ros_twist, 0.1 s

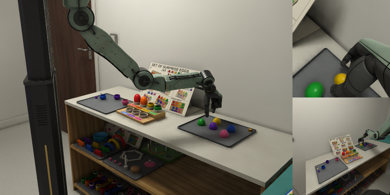R 779 86 833, -1 0 -100, 77 64 -1, 38, tips 19 17 149, 20 96 150, 8 53 89, -13 48 80. Camera 45 -1455 1468, 21 93 -31, 97 -23 -1

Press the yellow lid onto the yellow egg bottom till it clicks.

twist: {linear: {x: 0.099, y: -0.056, z: -0.049}, angular: {x: 0.01, y: 0.00, z: -0.02}}
gripper: {position: 0.038}
thumb: {thumb_x: 0.000, thumb_y: 0.000, thumb_z: 0.000}
index: {index_x: 0.000, index_y: 0.000, index_z: 0.000}
middle: {middle_x: 0.000, middle_y: 0.000, middle_z: 0.000}
ring: {ring_x: 0.000, ring_y: 0.000, ring_z: 0.000}
